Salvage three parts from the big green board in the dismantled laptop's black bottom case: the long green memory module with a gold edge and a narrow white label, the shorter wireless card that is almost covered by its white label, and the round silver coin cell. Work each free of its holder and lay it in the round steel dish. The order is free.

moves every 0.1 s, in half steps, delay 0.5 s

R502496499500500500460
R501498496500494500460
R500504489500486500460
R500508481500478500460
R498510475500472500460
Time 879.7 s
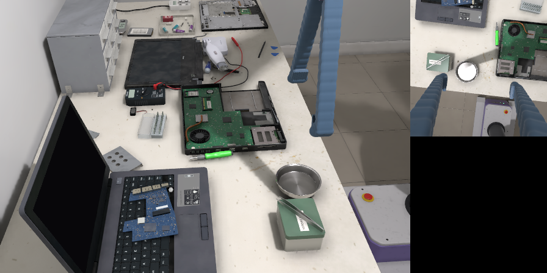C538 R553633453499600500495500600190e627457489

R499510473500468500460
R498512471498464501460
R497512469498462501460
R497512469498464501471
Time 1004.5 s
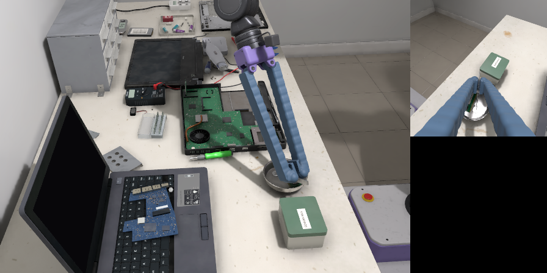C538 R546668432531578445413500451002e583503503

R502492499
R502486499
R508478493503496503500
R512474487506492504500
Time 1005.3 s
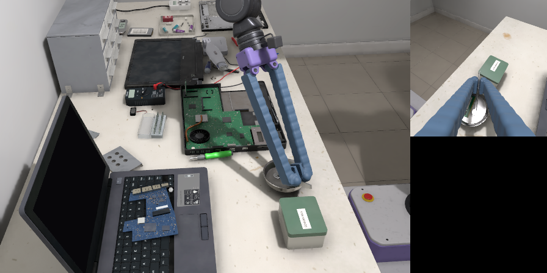C538 R547666428530578446413500451002e584501501

R502488493505498502500
R502478487512496509500
R501470478519492512500
R502466470524490515500
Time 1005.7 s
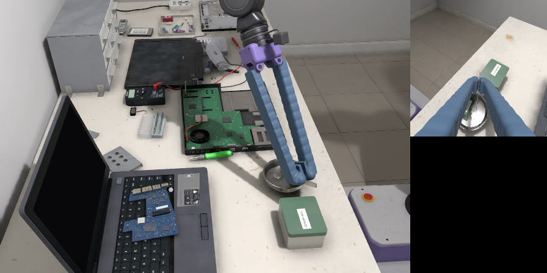C538 R548664427531580448414500449002e586499499

R498470458528490518500
R498478448528488520500
R495488438526486520500
R495502432524486519500
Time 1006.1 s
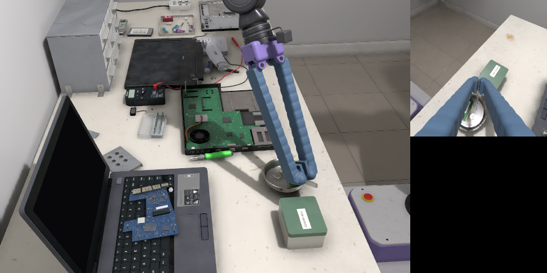C538 R548660424528585455416499446002e591494494

R496514436519488517500
R498520448514492514500
R500526464
R501526478
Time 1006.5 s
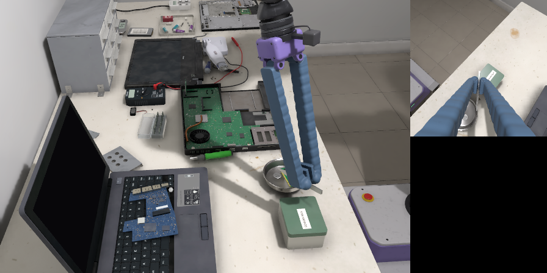C538 R548656413520595475421500438002e602488477

R503518490
R501504497498500501500
hold
hold
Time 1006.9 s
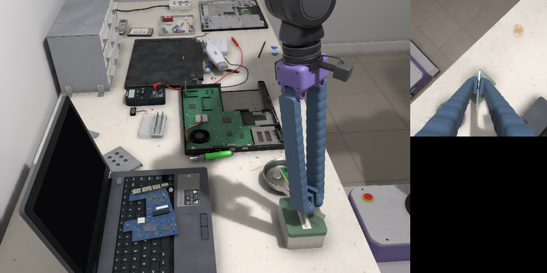C538 R547660401512599488425501434002e606493462

R510500505497500497500
R515502507494500494500
R510502505494500494500
R505502502497500497500
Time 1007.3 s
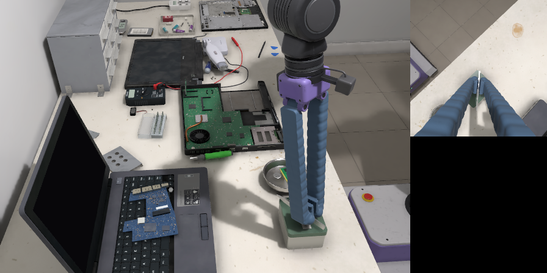C538 R547663400512598487425500434002e606494462

R503504501
hold
hold
R502498499500500500518
